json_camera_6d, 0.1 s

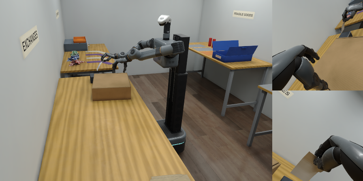R -357 -319 2223, -76 64 6, -59 -66 -46, 0, tips 17 43 122, 24 53 124, 6 53 124, -12 46 119. L -145 -186 1824, -25 84 49, 91 38 -18, 70, tips 17 -4 124, 27 -90 125, 6 -90 125, -16 -90 121. Base. Camera 860, 1 -91 -41
{"right": {"position": [-0.357, -0.319, 2.223], "rotation": [0.260, 0.387, -0.885, -0.590, -0.662, -0.463], "gripper": 0.000, "thumb": [0.017, 0.043, 0.122], "index": [0.024, 0.053, 0.124], "middle": [0.006, 0.053, 0.124], "ring": [-0.012, 0.046, 0.119]}, "left": {"position": [-0.145, -0.186, 1.824], "rotation": [0.331, -0.399, 0.855, 0.910, 0.376, -0.177], "gripper": 0.070, "thumb": [0.017, -0.004, 0.124], "index": [0.027, -0.090, 0.125], "middle": [0.006, -0.090, 0.125], "ring": [-0.016, -0.090, 0.121]}, "base": [0.000, 0.000, 0.000]}

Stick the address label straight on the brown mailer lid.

{"right": {"position": [-0.356, -0.320, 2.222], "rotation": [0.260, 0.387, -0.884, -0.590, -0.662, -0.463], "gripper": 0.000, "thumb": [0.022, 0.066, 0.110], "index": [0.023, 0.036, 0.116], "middle": [0.006, 0.041, 0.117], "ring": [-0.012, 0.046, 0.118]}, "left": {"position": [-0.145, -0.186, 1.823], "rotation": [0.339, -0.397, 0.853, 0.907, 0.379, -0.184], "gripper": 0.066, "thumb": [0.017, -0.006, 0.124], "index": [0.027, -0.087, 0.125], "middle": [0.006, -0.087, 0.125], "ring": [-0.016, -0.088, 0.121]}, "base": [0.000, 0.000, 0.000]}
